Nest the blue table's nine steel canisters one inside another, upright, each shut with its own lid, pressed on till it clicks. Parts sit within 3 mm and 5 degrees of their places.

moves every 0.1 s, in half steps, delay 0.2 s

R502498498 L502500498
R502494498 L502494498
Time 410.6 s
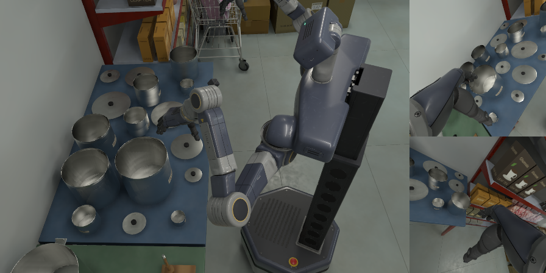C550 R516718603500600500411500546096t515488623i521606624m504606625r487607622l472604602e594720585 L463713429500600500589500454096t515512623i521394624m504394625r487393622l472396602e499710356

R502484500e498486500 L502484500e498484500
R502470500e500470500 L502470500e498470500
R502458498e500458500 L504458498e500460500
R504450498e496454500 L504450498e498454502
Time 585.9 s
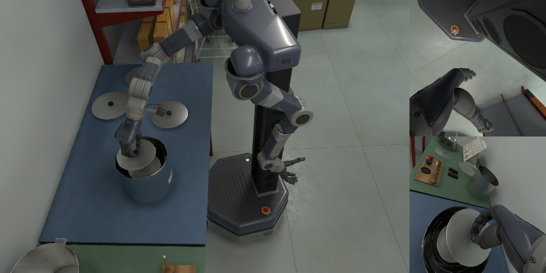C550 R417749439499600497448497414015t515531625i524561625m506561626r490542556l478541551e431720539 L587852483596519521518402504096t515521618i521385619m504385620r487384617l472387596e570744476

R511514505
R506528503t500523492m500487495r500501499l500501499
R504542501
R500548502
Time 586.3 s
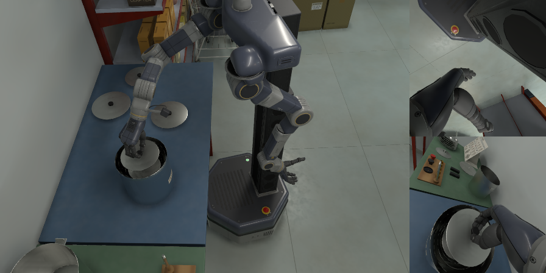C550 R420753440498600497448497414015t515531625i524561625m506561626r490542556l478541551e432723540 L587852483596519521518402504096t515521618i521385619m504385620r487384617l472387596e570744476

R502546502e505516507
R502538502
R502530502
R502520502
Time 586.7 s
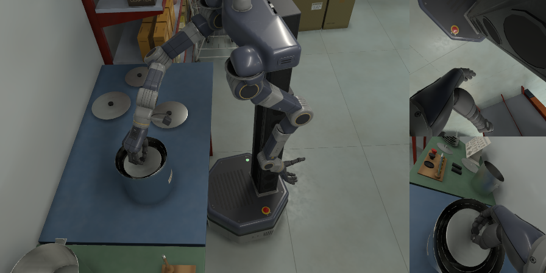C550 R420764440499600497448497414015t514532625i524561625m506562626r490543555l478542551e433727542 L587852483596519521518402504096t515521618i521385619m504385620r487384617l472387596e570744476

R502514502
R502512502
R502514504
R502520504
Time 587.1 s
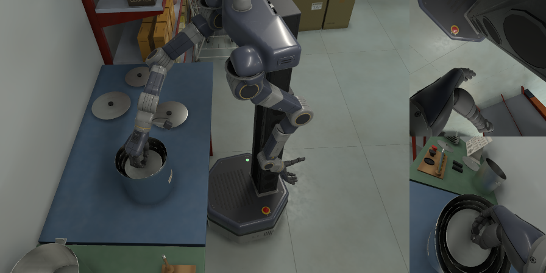C550 R420767440498600497448496414015t514531625i524561625m506561626r490543555l478542551e434729542 L587852483596519521518402504096t515521618i521385619m504385620r487384617l472387596e570744476

R500526502
R500526502t503524492
hold
R500516502
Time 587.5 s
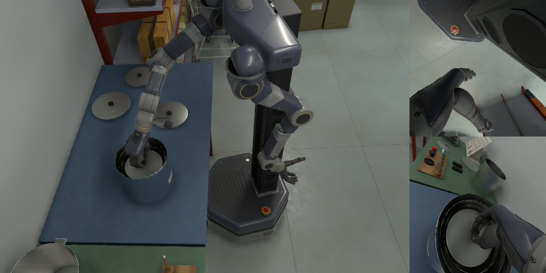C550 R420767440498600496448496414015t514531625i524561625m506562626r490543555l478542551e435729542 L588852483596519521519402504096t515521618i521385619m504385620r487384617l472387596e570744476

R500508502
R502498502
R502492502
R502492502
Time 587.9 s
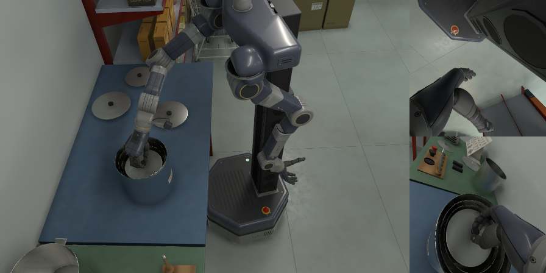C550 R420767440498600497448497414015t515531625i524561625m506561626r490543555l478542551e434729542 L587852483596519521518402504096t515521618i521385619m504385620r487384617l472387596e570744476

hold
hold
R502492504
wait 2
R502492504
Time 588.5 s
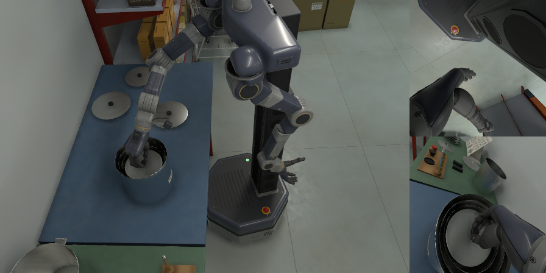C550 R420767440498600497448497414015t515531625i524561625m506561626r490543555l478542551e434729542 L587852483596519521518402504096t515521618i521385619m504385620r487384617l472387596e570744476

hold
R500494504
hold
hold
hold
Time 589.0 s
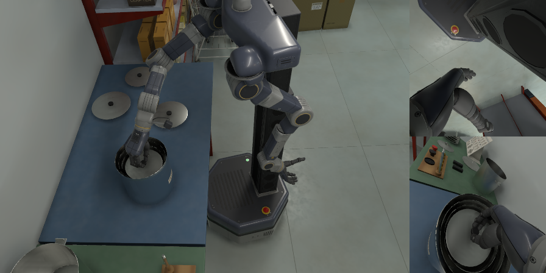C550 R420767440498600497448497414015t515531625i524561625m506561626r490543555l478542551e434729542 L587852483596519521518402504096t515521618i521385619m504385620r487384617l472387596e570744476

R502496504t501518494i499492498m499490496
R502498504t500506498i500497499m500497498
Rt500499500i500501500m500501500
Rt500498500i499502500m500502500
Rt500497500i499503500m500503500
R502494502t500496500i500504500m500504500
R502476502t500490500i500513500m500512499r500498504l501498504
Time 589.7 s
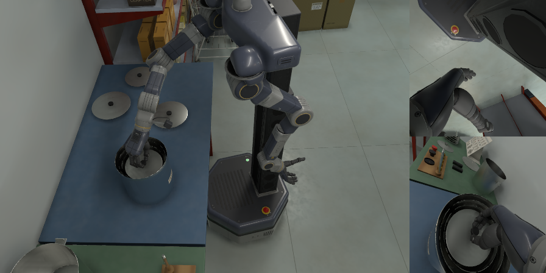C550 R420767440498600497448496414020t515529625i524564626m506564627r490543555l478542551e434729542 L587852483596519521518402504096t515521618i521385619m504385620r487384617l472387596e570744476

R502452502t500488500i500513500m500512499r500499503l500499503
R500424504t500491499i500509500r500498507l501498506e483462492
R501408508r500499504e479454494
R497422529500504500500l500500502e481468510
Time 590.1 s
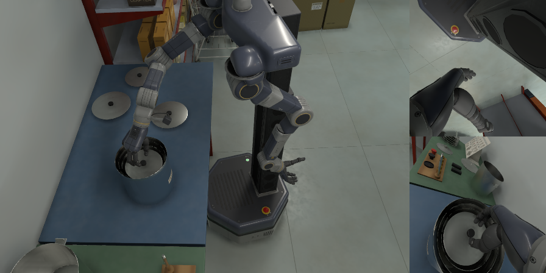C550 R420756440498600497448496414044t515518625i524577626m506576626r490541559l478540554e432724541 L587852483596519521518402504096t515521618i521385619m504385620r487384617l472387596e570744476

R492448553500508500500r500500502l500500502
R485480578500512500500r500500502
R482510597500514500500r500500502
R483524605502516500500r500500502l501500502e499538587
